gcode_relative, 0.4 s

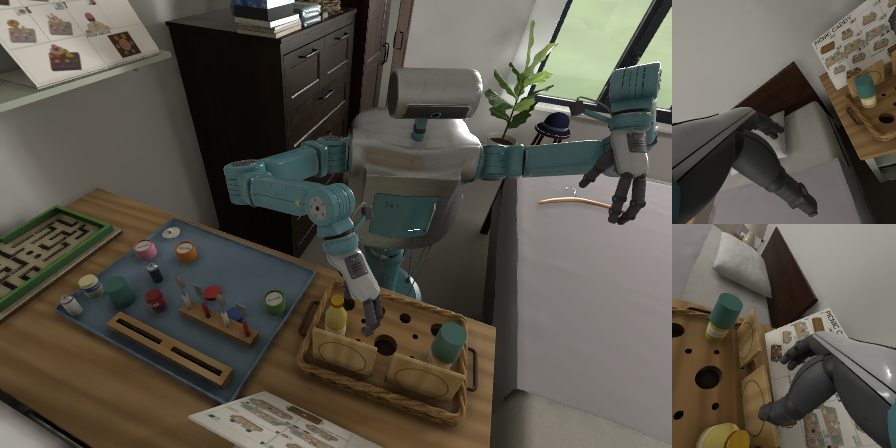R 607 -164 224, 1 0 -100, 87 49 1, 68, tips 15 5 125, 21 89 125, 4 89 125. L 432 321 394, 0 0 -100, -100 0 0, 96, tips 15 12 123, 21 -106 124, 4 -106 125. Base. Camera 986 -222 778, -75 1 -66, -3 100 4

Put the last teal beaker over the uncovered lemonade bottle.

T1 G91 G1 X-10.8 Y-96.2 Z-6.5 A0.2 B0.1 C-13.5 S68.4
